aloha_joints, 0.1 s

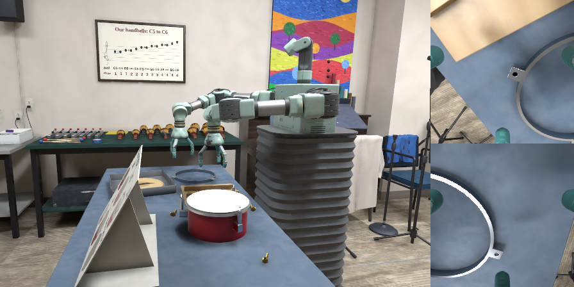R joints 93 49 -109 79 -110 88 -58, 556 -373 104, 0 0 -100, -49 -87 -1, 120, tips 0 -68 147, 59 34 146, -58 34 146. L joints 86 -7 -98 85 -123 103 62, 407 -125 106, -4 6 -100, 100 1 -4, 120, tips 0 68 147, 58 -34 147, -59 -34 147. Torso joints 388. Base. Camera 709 1265 462, -21 -96 -18, -98 21 2
[1.506, -0.130, -1.715, 1.492, -2.148, 1.796, 1.079, 0.84, 0.000, 0.068, 0.147, 0.058, -0.034, 0.147, -0.059, -0.034, 0.147, 1.627, 0.858, -1.901, 1.381, -1.928, 1.530, -1.008, 0.84, 0.000, -0.068, 0.147, 0.059, 0.034, 0.146, -0.058, 0.034, 0.146, 0.388, 0.000, 0.000, 0.000]

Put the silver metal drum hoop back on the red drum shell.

[1.435, -0.143, -1.756, 1.440, -2.184, 1.742, 1.077, 0.84, 0.000, 0.068, 0.147, 0.059, -0.033, 0.147, -0.059, -0.034, 0.147, 1.539, 0.832, -1.889, 1.322, -1.926, 1.453, -1.000, 0.84, 0.000, -0.068, 0.147, 0.059, 0.034, 0.146, -0.058, 0.034, 0.146, 0.388, 0.000, 0.000, 0.000]
